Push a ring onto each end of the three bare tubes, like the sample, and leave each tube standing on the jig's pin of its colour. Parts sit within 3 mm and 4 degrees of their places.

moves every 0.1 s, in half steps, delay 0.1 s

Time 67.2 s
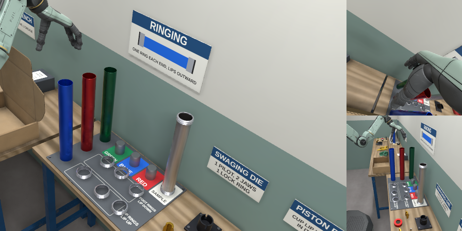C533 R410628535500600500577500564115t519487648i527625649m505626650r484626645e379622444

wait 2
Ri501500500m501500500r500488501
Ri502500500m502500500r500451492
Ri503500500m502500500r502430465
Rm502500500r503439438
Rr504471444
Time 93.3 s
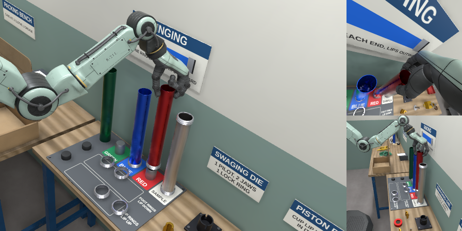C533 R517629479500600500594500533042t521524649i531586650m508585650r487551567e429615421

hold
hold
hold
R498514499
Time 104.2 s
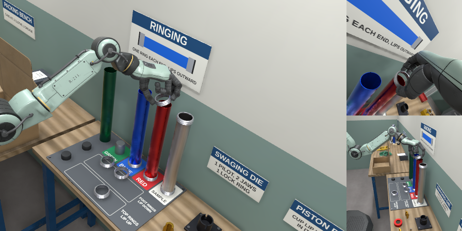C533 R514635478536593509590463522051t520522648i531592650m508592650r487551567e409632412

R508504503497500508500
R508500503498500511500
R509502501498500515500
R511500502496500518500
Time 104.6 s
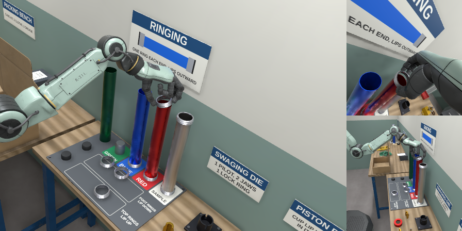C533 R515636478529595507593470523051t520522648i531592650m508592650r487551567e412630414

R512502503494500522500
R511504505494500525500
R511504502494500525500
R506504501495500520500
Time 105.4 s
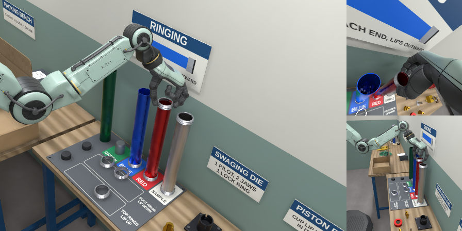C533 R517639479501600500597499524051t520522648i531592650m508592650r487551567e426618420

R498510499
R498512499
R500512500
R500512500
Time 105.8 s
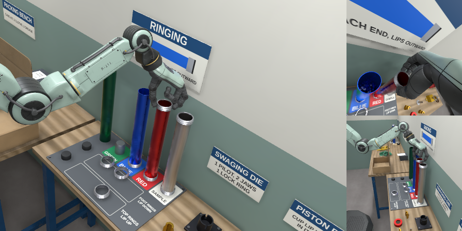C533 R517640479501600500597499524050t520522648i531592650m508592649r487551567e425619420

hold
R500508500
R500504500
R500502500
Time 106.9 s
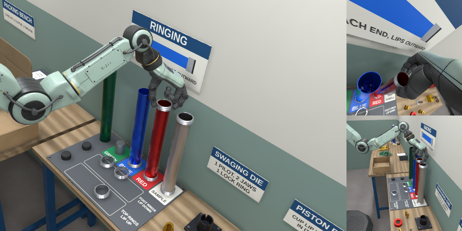C533 R517640479500600500597500524054t519519649i531592650m508592650r487551567e425618420

Rt501500500i500501500m500501500
Rt500497500i500504500m500504500
Rt501496500i500505500m500504500
Rt500497500i500503500
Ri500499500m500499500r500498505
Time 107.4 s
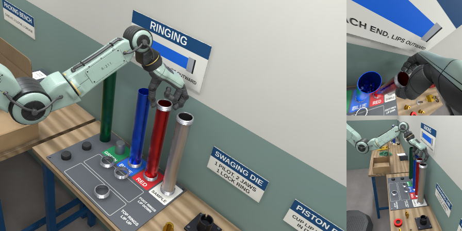C533 R517641479500600500597500524060t519517649i531597650m508596650r487551567e425619420

R498490499r500497508
R497470498i499498500r500497508
R488464493502500497500r500499507
R471476478505500491500t500501500
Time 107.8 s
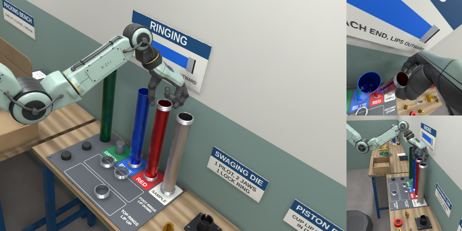C533 R516638478500600500597500524061t520516649i531596650m508596650r487548575e426618421

R454492464511500486500r500500503
R441498454513500482500
R437502449513500480500r500500501
R437520449512500481500
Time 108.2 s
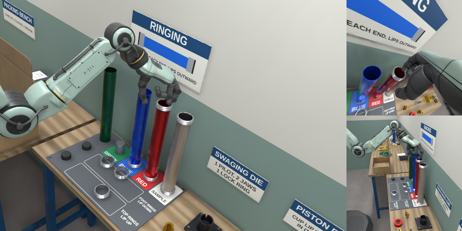C533 R508634472511599507596488523060t520516649i531596650m508596650r487548579e416628413

R437540454512500484500
R441558459511500486500
R448578463507500488500
R455592470504500493500
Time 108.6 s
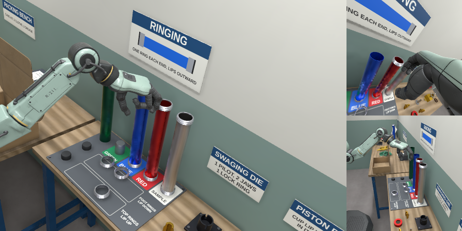C533 R495641462525596516594472521060t520517649i531596650m508596650r487548580e395641398

R463598480502500497500
R470602484501500498500
R472602485
R471602487
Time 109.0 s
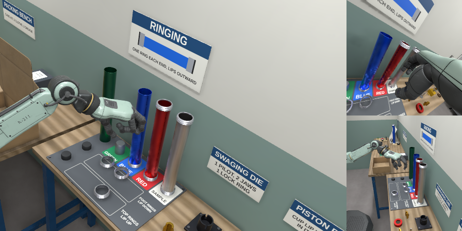C533 R486663457528594518592468521060t520517649i530596650m508596650r487548580e379646386

R471600487499500502500
R469598486495500504500
R469596486492500505500
R467596484490502505500
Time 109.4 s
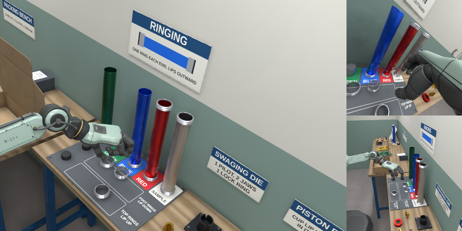C533 R480685454527595517593470521060t520517649i530596650m508596650r487548580e370647379

R466592486489502507500
R468578487489500507500
R474558489489500507500
R484534492492500505500
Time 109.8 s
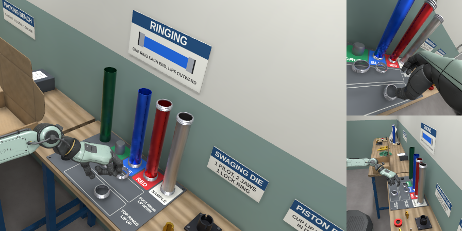C533 R472705450523597509594476523060t520517649i530596650m508596650r487548580e368647377

R495512497496500502500
hold
hold
R500500500
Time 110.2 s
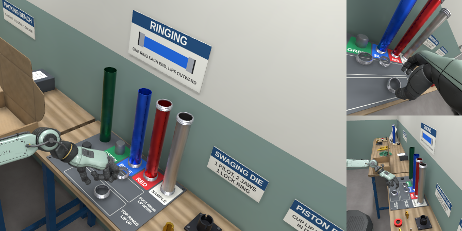C533 R470710449520598505595479524060t520517649i530596650m508596650r487548580e368647377

R503506499500500504500t500496500i500503500m500504500
R508516503499500509500i500504500
R511528505496500514500
R514536504494500517500
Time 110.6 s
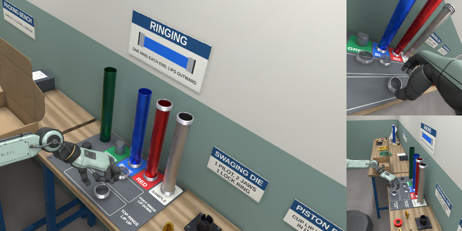C533 R471713449516599504596484524066t520514649i531599650m508599650r487548580e369647379

R514536504496500518500
R511536502498500515500
R506534501498500511500
R503530499497500508500
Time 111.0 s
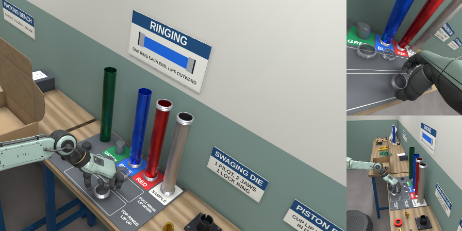C533 R473721450503600501597497524067t520513649i531599650m508599650r487548580e377647384

R502522501
R500510500499500502500
hold
hold
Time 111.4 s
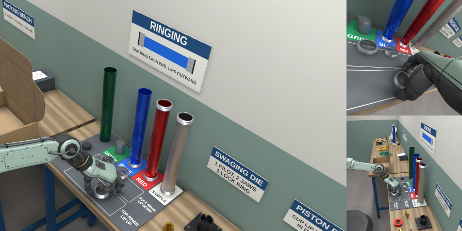C533 R473725450500600500597500524067t520513649i531599650m508599650r487548580e379646386

hold
Rt500505500i500497500m500497500
Rt500508500i500493500m500493500
Rt500511500i500490500m500490500
Rt500510500i500489500m500489500
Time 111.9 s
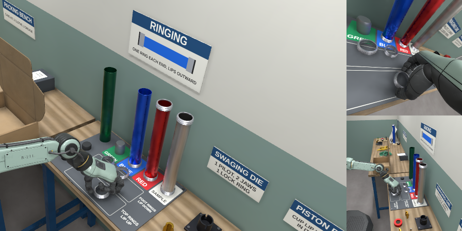C533 R473725450500600500597500524058t520518649i531595650m508595650r487548580e379646386

Rt500505500i500498500m500499500
Rt501518497i499494499m500495498r500500497
Rt502531493i499489498m500489496r500500496
Rt503532492i499486497m500486496
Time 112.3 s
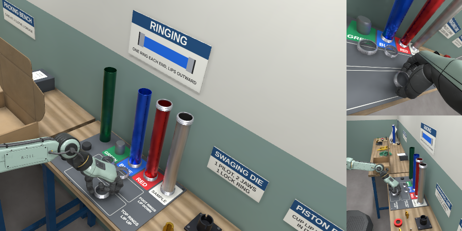C533 R473725450500600500597500524052t519522649i531592650m508592650r487548578e379646386

R500488500t503533491i498481496m500482495r500500496
R500466500501500498500
R500444507504502493500r500500497
R503428518511500486500r500501497
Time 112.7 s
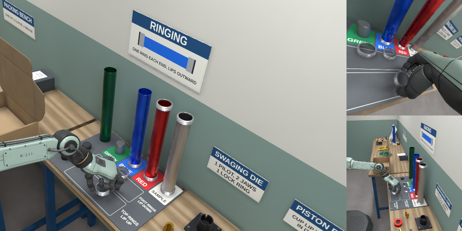C533 R473720450501600501597498524050t520523649i531592650m508592650r487548574e378646386

R505416526516500482500
R505408529518500478500t503532492r500501497
R508404533516500477500
R508402533513500482500t503531492i498483497m499483496r500501497
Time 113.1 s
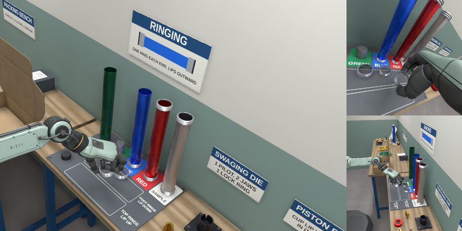C533 R475700456517598512596481522050t520523649i531592650m508592650r487549570e373647382

R508400533510500487500
R507400530508500491500
R507400530509500494500t503530493m500484496r500502499
R507402530m500485496
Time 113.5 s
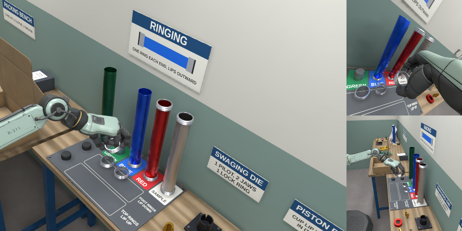C533 R477677464526595520593470520050t520522649i530592650m507591650r487550568e373647382

R509400531504498498500i499484497
R509400531t502529493
R511400532
R516402536498500499500
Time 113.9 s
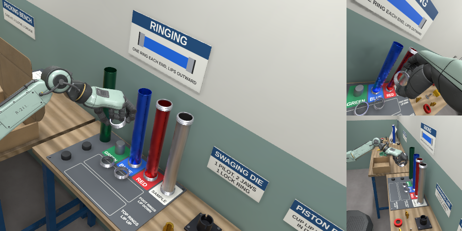C533 R479655471527594523593468520050t520522649i531592650m507591650r487552567e380646389

R523408543497502498500
R531416552495502497500
R541430563491502492500
R551450569487502490500
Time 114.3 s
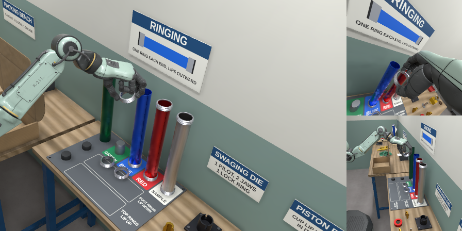C533 R485635481530594519592467520050t520522649i531592650m508591650r487552567e392641404

R550472564486502492500
R541492549488502493500
R526500530493502493500
R510502511
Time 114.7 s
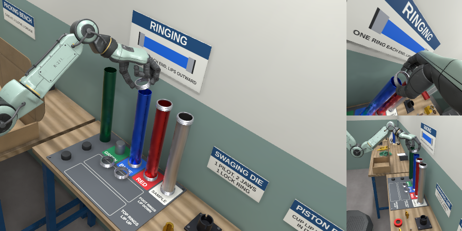C533 R495630493535593509591464522050t520522649i531592650m508591650r487552567e402633419

hold
hold
hold
hold
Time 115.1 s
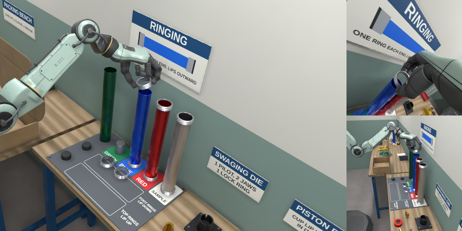C533 R496630494536593509590463522050t520522649i531592650m508591650r487552567e402632420

hold
hold
R500514500
R499528502
R502526501499500502500
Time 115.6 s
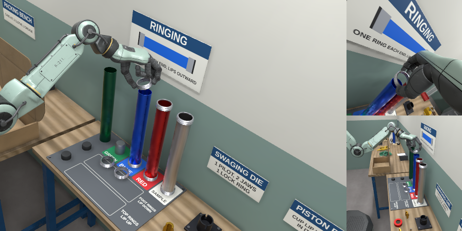C533 R496632494536593509590463522050t520522649i531592650m508591650r487552567e402632419

R504518500
R506510501500500504500
R508504503499500509500
R509500501497500512500
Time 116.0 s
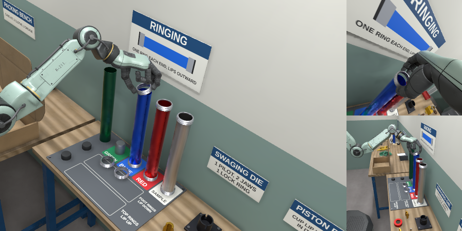C533 R496636494535593508591464522050t520522649i531592650m508591650r487552567e402632419

R509500501496500514500
R510502504496500518500
R511502505495500523500
R512504503494500525500
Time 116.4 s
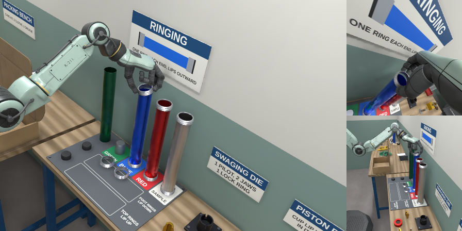C533 R498637494524597506594476523050t520522649i531592650m508591650r487552567e407628422

R511504502494500525500
R507504500495500520500
R503504499495500516500
R497504501498500511500t501529493m500485496
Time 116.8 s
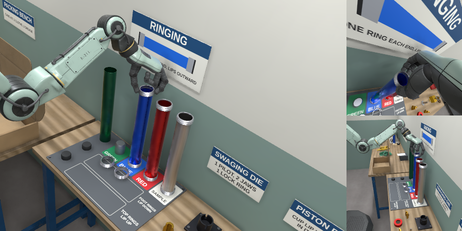C533 R500638495506600501597494523050t520522649i531592650m508591650r487552567e415622427

R496506500499500506500
R498508499
R500510500
R498512499
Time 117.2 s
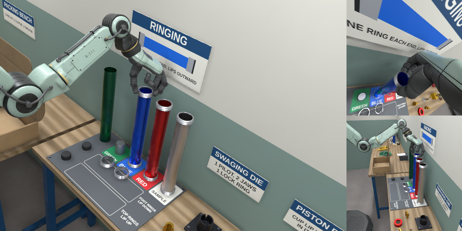C533 R499639495500600500597500524050t520522649i531592650m508592650r487552567e417620428

R498512499
R500514500
hold
R500508500
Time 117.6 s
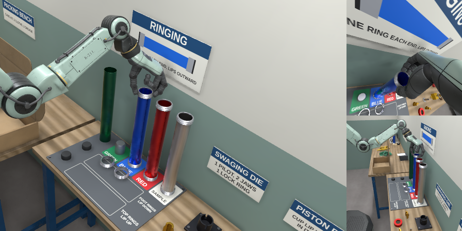C533 R499640495501600500597499523050t519522649i531592650m508592650r487552567e416620427

R500504500t502530492i498484497m500484495
R500504500
hold
Rt502532492i498484497
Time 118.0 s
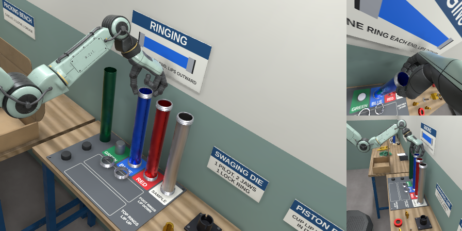C533 R499640495501600500597500523050t519522648i531591650m508591650r487552567e416620428

hold
Rt502525495i499487498m500488497
Rt500508499i500496500m500496499
Rt500499500i500501500m500501500
hold
Ri500501500
Rt500499500i500501500m500501500
Rt500498500i500503500m500503500
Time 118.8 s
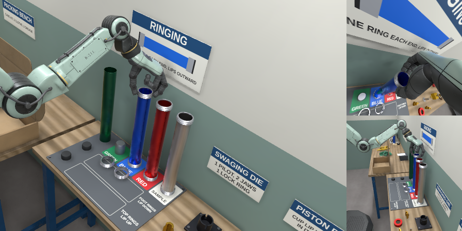C533 R499641495500600500597500523054t519520649i531593650m508593650r487552567e416620427

Rt500496500i500504500m500504500
hold
Ri500501500m500501500r500498505
R500496500i500499500m500499500r500498506
R498478499t500501500r500499506
